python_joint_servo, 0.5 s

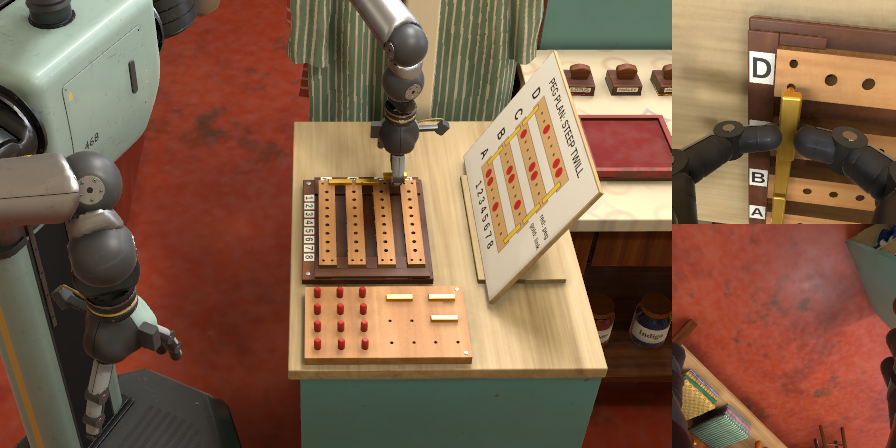R joints 158 60 -144 119 -84 29 45, 421 -381 282, 0 0 -100, 0 100 0, 126, tips 0 -75 145, 23 74 147, 0 74 147, -23 74 147. L joints 107 67 -127 105 -72 -1 -116, 446 439 36, -4 7 -100, 46 -88 -8, 6, tips 0 15 129, 23 -94 137, 0 -9 131, -23 -87 140. Torso joints 778. Base. Camera 1007 -999 1300, -32 67 -67, 90 44 1
right.servo_j([2.750, 1.041, -2.512, 2.074, -1.474, 0.511, 0.793])
right.gripper.move(0.126)
right.move_thumb(0.000, -0.075, 0.145)
right.move_index(0.023, 0.074, 0.147)
right.move_middle(0.000, 0.074, 0.147)
right.move_ring(-0.023, 0.074, 0.147)
left.servo_j([1.859, 1.171, -2.209, 1.834, -1.256, -0.017, -2.030])
left.gripper.move(0.006)
left.move_thumb(0.000, 0.015, 0.129)
left.move_index(0.023, -0.094, 0.137)
left.move_middle(0.000, -0.009, 0.131)
left.move_ring(-0.023, -0.087, 0.140)
torso.move(0.778)
base.move(0.000, 0.000, 0.000)

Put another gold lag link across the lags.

left.servo_j([1.852, 1.177, -2.209, 1.831, -1.241, -0.016, -2.039])
left.gripper.move(0.000)
left.move_thumb(0.000, 0.013, 0.128)
left.move_index(0.023, -0.094, 0.136)
left.move_middle(0.000, -0.005, 0.128)
left.move_ring(-0.023, -0.086, 0.141)
